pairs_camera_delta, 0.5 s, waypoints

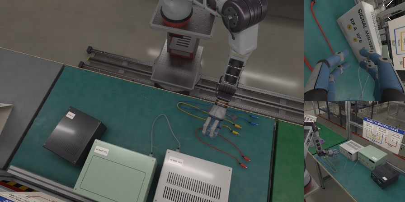R 281 166 995, -32 94 12, -54 -8 -84, 26, tips 18 -21 147, 18 21 147, -18 21 147, -18 -21 147. Base. Camera 1092, -6 -41 -91

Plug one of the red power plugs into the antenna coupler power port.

position x=+43 y=+19 z=-13 rotation rx=+4.8 ry=+11.3 rz=-19.0 grip=+1 thumb thumb_x=+0 thumb_y=+0 thumb_z=+0 index index_x=+0 index_y=+0 index_z=+0 middle middle_x=+0 middle_y=+0 middle_z=+0 ring ring_x=+0 ring_y=+0 ring_z=+0 | base forward=+0 left=+0 turn_left=+0.0
